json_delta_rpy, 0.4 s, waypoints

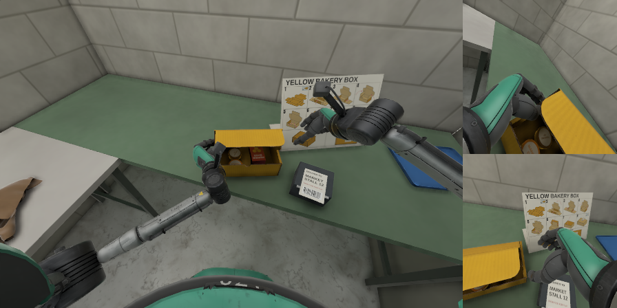R 500 -179 225, 25 41 -88, 89 -46 4, 65, tips 15 7 124, 21 86 125, 4 87 125, -12 87 122, -28 88 109. L 523 99 139, 90 -28 -33, -29 -96 0, 0, tips 15 -37 124, 20 -52 126, 4 -53 125, -12 -49 120, -27 -49 110. Base. Head 4 46. Camera 104 6 569, 65 5 -76, 7 -100 0

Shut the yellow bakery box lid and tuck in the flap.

{"right": {"position": {"x": 13.0, "y": 36.7, "z": 24.7}, "rotation": {"roll": -10.2, "pitch": 7.6, "yaw": 12.1}, "thumb": {"thumb_x": 0.1, "thumb_y": 0.1, "thumb_z": 0.0}, "index": {"index_x": 0.1, "index_y": 0.8, "index_z": 0.4}, "middle": {"middle_x": 0.0, "middle_y": -0.2, "middle_z": 0.0}, "ring": {"ring_x": 0.0, "ring_y": -0.2, "ring_z": 0.0}}, "left": {"position": {"x": -0.1, "y": -2.0, "z": -3.4}, "rotation": {"roll": 0.1, "pitch": 0.6, "yaw": -0.8}, "thumb": {"thumb_x": 0.6, "thumb_y": -11.1, "thumb_z": -3.8}, "index": {"index_x": -0.5, "index_y": 13.1, "index_z": -5.3}, "middle": {"middle_x": 0.0, "middle_y": 0.3, "middle_z": 0.0}, "ring": {"ring_x": -0.3, "ring_y": 0.8, "ring_z": -0.8}, "little": {"little_x": -0.1, "little_y": 0.1, "little_z": 0.0}}, "head": {"pan": -0.1, "tilt": 0.0}}
